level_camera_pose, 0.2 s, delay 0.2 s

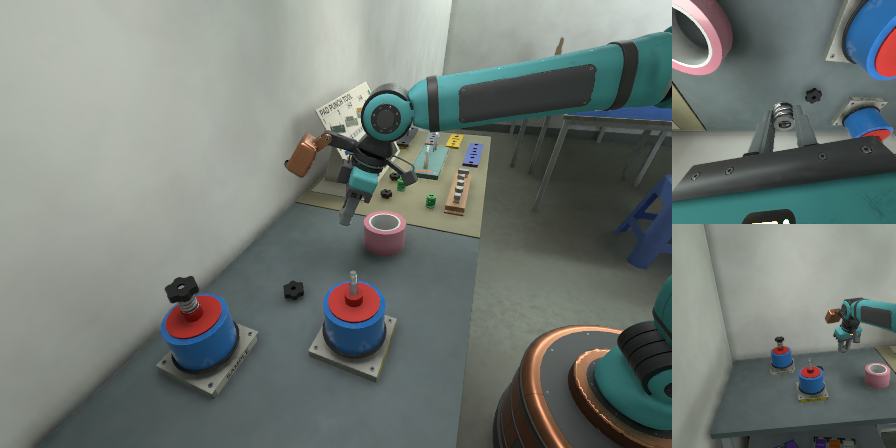R 5 358 555, -35 94 4, -8 1 -100, 25. Camera 527, -3 56 83, 100 5 0
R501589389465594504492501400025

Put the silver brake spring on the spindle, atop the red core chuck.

R502579362466594500501500400000
